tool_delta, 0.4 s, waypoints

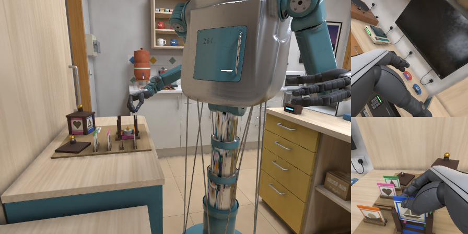R -197 229 1015, 3 68 -74, -99 -6 -10, 0, tips 14 43 124, 24 53 125, 6 54 125. L 255 49 446, -91 15 38, 36 -16 92, 96, tips 15 12 123, 21 -106 124, 4 -106 125. Base. Camera 375, 0 25 97, 100 -1 0

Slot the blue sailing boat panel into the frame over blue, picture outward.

R470497528500500500500t508543471i494477488m497478486 L500500500 B500500500
